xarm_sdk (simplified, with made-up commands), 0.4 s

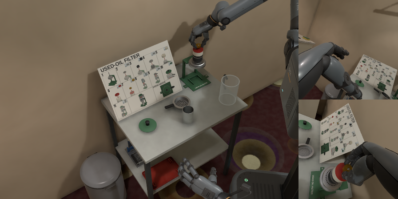R 489 -448 994, 1 -1 -100, 99 10 1, 19, tips 17 30 123, 25 64 124, 6 67 124, -14 42 57. L 454 295 992, 23 -92 -31, -92 -10 -38, 96, tips 17 13 122, 29 -106 123, 6 -107 125, -18 -107 121. Base. Camera 479 924 1978, 15 -69 -71, -99 -16 -6
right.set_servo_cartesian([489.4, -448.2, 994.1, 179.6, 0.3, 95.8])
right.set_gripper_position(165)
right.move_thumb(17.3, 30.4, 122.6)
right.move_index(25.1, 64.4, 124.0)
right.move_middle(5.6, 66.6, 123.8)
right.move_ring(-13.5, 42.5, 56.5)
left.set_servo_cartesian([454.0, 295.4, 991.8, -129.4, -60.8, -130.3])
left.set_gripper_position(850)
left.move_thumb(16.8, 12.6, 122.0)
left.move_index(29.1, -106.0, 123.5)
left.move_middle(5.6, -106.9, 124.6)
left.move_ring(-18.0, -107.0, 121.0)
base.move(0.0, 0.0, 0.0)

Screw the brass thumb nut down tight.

right.set_servo_cartesian([492.3, -449.9, 995.1, 179.5, 0.5, 84.5])
right.set_gripper_position(34)
right.move_thumb(20.3, 59.3, 110.6)
right.move_index(24.1, 51.4, 120.0)
right.move_middle(5.6, 51.5, 117.8)
right.move_ring(-13.4, 42.5, 56.4)
left.set_servo_cartesian([455.1, 295.2, 991.3, -129.5, -60.9, -130.2])
